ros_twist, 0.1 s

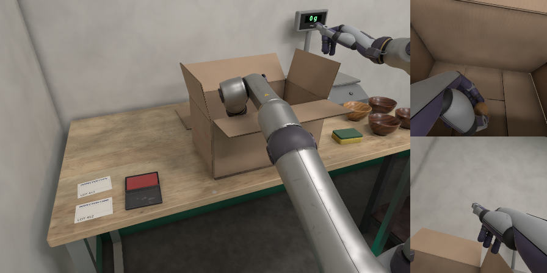R 459 -291 1254, 80 6 -60, 57 -40 72, 0, tips 71 105 88, 24 55 108, 5 56 113, -12 51 107. L 597 -183 962, -43 -51 -75, -88 4 47, 24, tips 17 -31 137, 24 -71 138, 5 -72 137, -11 -28 71. Camera 75 493 1462, 66 -56 -51, -67 -75 -4

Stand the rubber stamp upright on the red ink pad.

right_twist: {linear: {x: 0.000, y: 0.000, z: 0.000}, angular: {x: 0.00, y: 0.00, z: 0.00}}
right_gripper: {position: 0.000}
right_thumb: {thumb_x: 0.000, thumb_y: 0.000, thumb_z: 0.000}
right_index: {index_x: 0.000, index_y: 0.000, index_z: 0.000}
right_middle: {middle_x: 0.000, middle_y: 0.000, middle_z: 0.000}
right_ring: {ring_x: 0.000, ring_y: 0.000, ring_z: 0.000}
left_twist: {linear: {x: -0.005, y: 0.021, z: 0.145}, angular: {x: 0.00, y: 0.00, z: 0.09}}
left_gripper: {position: 0.010}
left_thumb: {thumb_x: 0.000, thumb_y: 0.000, thumb_z: 0.000}
left_index: {index_x: 0.000, index_y: 0.000, index_z: 0.000}
left_middle: {middle_x: 0.000, middle_y: 0.000, middle_z: 0.000}
left_ring: {ring_x: 0.000, ring_y: 0.000, ring_z: 0.000}
